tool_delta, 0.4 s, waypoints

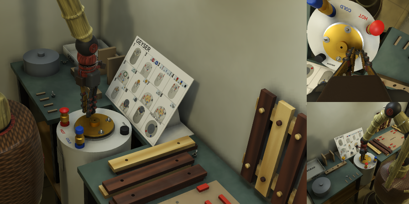R -194 913 1355, 0 100 -1, -83 0 56, 18. Base. Camera 986, 4 54 84, 100 -7 0

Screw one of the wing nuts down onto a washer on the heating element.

R500501488501500437516 B500500500
